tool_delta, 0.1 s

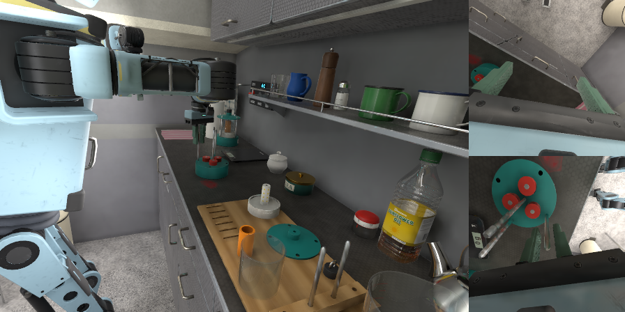R -122 267 945, 0 100 0, -69 0 -72, 22. L -384 115 979, 0 100 0, -66 0 75, 110. Base. Camera 402, 3 32 95, 100 -8 0

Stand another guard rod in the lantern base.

R500500500500500500502 B500500500
